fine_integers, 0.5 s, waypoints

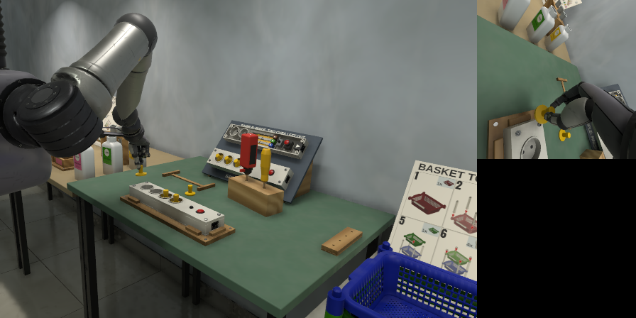R 526 93 108, 4 -8 -100, 93 38 0, 3, tips 13 29 104, 13 52 105, 6 37 54, -8 35 47. Base. Camera -307 -666 433, 87 42 -26, 45 -89 5
52623,9325,10762,17103,25435,-743,297,1250,2890,10440,1289,5164,10544,550,3731,5369,-820,3480,4722,0,0,0

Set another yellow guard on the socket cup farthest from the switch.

49360,4239,9377,18427,23935,-1286,0,1363,4150,9985,1490,3986,10118,547,3778,5320,-819,3527,4722,2,0,0
